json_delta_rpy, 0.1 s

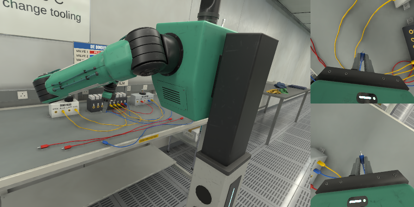R 611 -493 80, 22 -26 -94, -75 -66 1, 13. L 567 135 82, 10 14 -98, 79 -61 -1, 13. Base. Camera -346 573 457, 70 -65 -29, -65 -75 11

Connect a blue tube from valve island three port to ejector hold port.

{"right": {"position": {"x": 12.8, "y": 26.4, "z": -0.2}, "rotation": {"roll": 0.0, "pitch": -0.1, "yaw": 4.4}, "grip": 0.00}, "left": {"position": {"x": 21.0, "y": -3.0, "z": -0.1}, "rotation": {"roll": 0.2, "pitch": -0.2, "yaw": -4.7}, "grip": 0.00}}
